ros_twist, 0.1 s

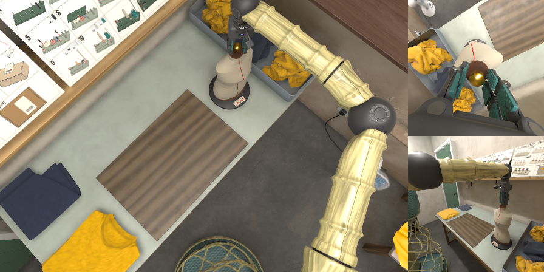R 888 -461 409, 0 0 -100, 39 92 0, 41. Base. Camera 375 -90 1452, 24 -11 -97, -43 -90 -1

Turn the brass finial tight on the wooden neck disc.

twist: {linear: {x: -0.005, y: 0.007, z: 0.002}, angular: {x: -0.03, y: 0.02, z: -0.02}}
gripper: {position: 0.041}
cmd_vel: {linear: {x: 0.000, y: 0.000}, angular: {z: 0.00}}
